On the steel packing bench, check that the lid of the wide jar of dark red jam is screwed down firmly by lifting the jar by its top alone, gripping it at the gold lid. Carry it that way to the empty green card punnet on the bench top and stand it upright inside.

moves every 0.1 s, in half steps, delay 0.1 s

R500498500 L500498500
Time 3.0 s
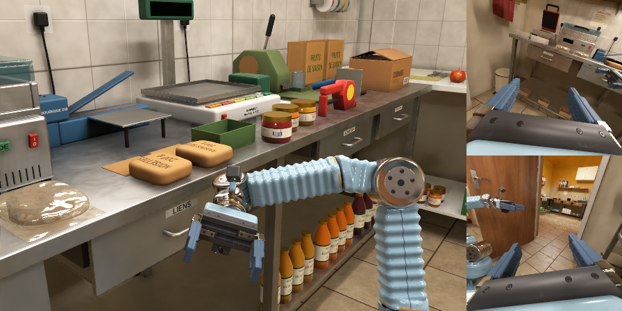C518 R496588386493507400404472505094e580577443 L527589293406507534533490594094e657607287

R500492500 L500492500
R502480501e500484500 L500480500e500484500
R503464499e500466500 L503466499e500468500
R502452501e500454500 L503452499e500454500
R500442500e500454500 L502442501e498450503
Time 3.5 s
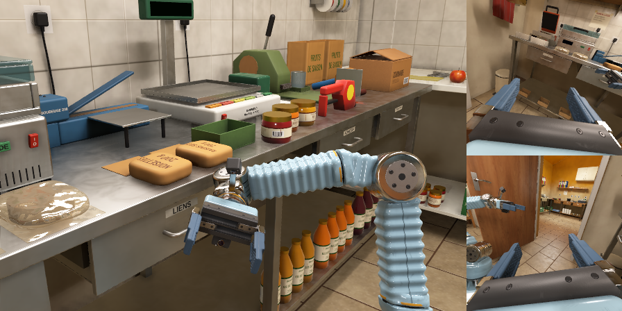C518 R496582386493507400404472504094e580571443 L527583293406507534533490594094e657602287

R500446500e500456500 L500444500e498452503
R501454498e500458500 L500454500e499456502
R502456501e500458500 L500456500e500458500
R502454501e500456500 L502454501e500458500
R500454500e500456500 L502454501e500456500
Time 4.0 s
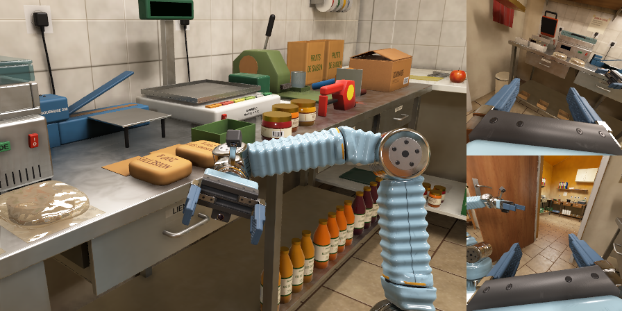C518 R496570386493507400404472504094e580560443 L527570293406507534533490594094e657590287

R500456500e500456500 L502456501e501458498
R500462500e500456500 L500462500e502460497
R503474499e500464500 L500474500e503470495
hold
hold
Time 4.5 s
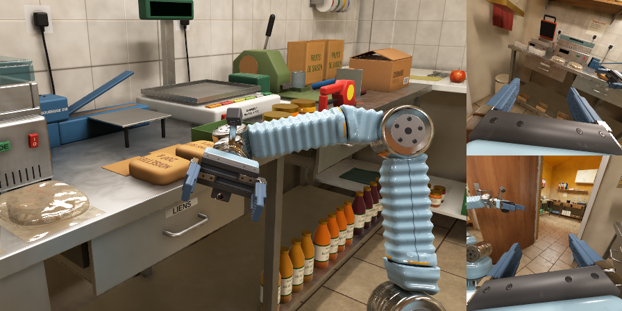C518 R496563386493507400404472504094e580551443 L526563294406507534533490594094e657581287

hold
R500496500
hold
R501496503
R504494512499506497500
R507492526499514494500
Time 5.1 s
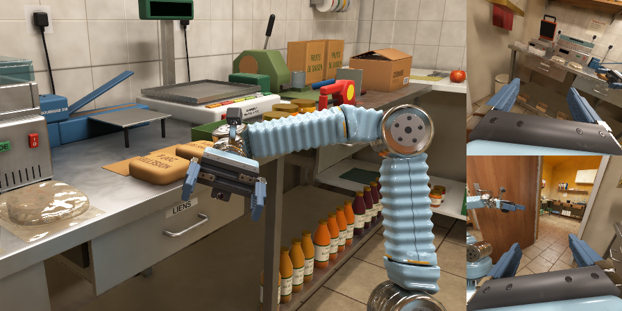C518 R496563387492507401404472506094e580551443 L526563293406507534533490594094e657582287

R510488543500524493500
R512486554499530490500
R515484560499534487500
R513484567500536486500
R515482568500538486500
